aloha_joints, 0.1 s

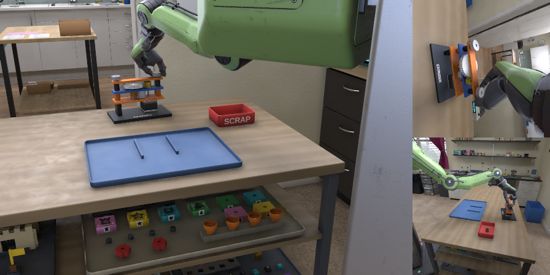R joints 41 27 62 -67 -24, 645 -495 985, -10 -56 -82, 99 -1 -11, 14, tips 15 27 124, 15 69 125, 7 43 74, -10 40 66. Torso joints 785. Base. Camera -135 445 1245, 51 -78 -36, -84 -54 -1
[0.710, 0.474, 1.085, -1.162, -0.421, 0.15, 0.015, 0.027, 0.124, 0.015, 0.069, 0.125, 0.007, 0.043, 0.074, -0.010, 0.040, 0.066, 0.785, 0.000, 0.000, 0.000]

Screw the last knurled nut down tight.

[0.623, 0.478, 1.186, -1.086, -0.576, 0.13, 0.015, 0.028, 0.124, 0.015, 0.069, 0.125, 0.007, 0.044, 0.074, -0.010, 0.040, 0.066, 0.785, 0.000, 0.000, 0.000]
